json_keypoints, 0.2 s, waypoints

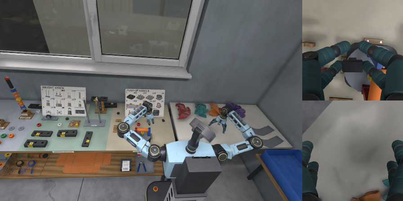R 378 -381 207, -1 0 -100, 65 76 0, 112, tips 19 -66 131, 19 66 131, -19 66 131, -19 -66 131. L 489 208 139, 3 -25 -97, -100 -8 -1, 10, tips 18 15 129, 19 -11 128, -19 -23 131, -19 23 131. Base. Camera -508 393 1236, 76 -12 -64, -7 -99 10
{"right": {"points": [378.8, -381.3, 326.9, 335.5, -431.7, 207.2, 420.5, -331.1, 206.6], "thumb": [18.6, -65.9, 131.1], "index": [18.6, 65.8, 131.2], "middle": [-18.6, 65.8, 131.2], "ring": [-18.6, -65.8, 131.2]}, "left": {"points": [485.8, 237.1, 254.9, 474.5, 206.4, 138.4, 504.3, 208.7, 138.8], "thumb": [18.5, 15.2, 128.8], "index": [18.6, -10.9, 127.6], "middle": [-18.6, -22.6, 130.9], "ring": [-18.6, 22.6, 131.0]}, "base": [0.0, 0.0, 0.000]}

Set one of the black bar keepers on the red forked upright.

{"right": {"points": [378.7, -381.2, 326.9, 335.5, -431.8, 207.3, 420.5, -331.2, 206.6], "thumb": [18.6, -65.8, 131.2], "index": [18.6, 65.7, 131.2], "middle": [-18.6, 65.7, 131.2], "ring": [-18.6, -65.7, 131.2]}, "left": {"points": [456.6, 303.5, 291.1, 442.5, 274.9, 174.5, 472.2, 275.4, 174.6], "thumb": [18.5, 15.0, 128.7], "index": [18.6, -10.0, 126.8], "middle": [-18.6, -10.3, 127.0], "ring": [-18.6, 10.2, 127.0]}, "base": [0.0, 0.1, 0.000]}
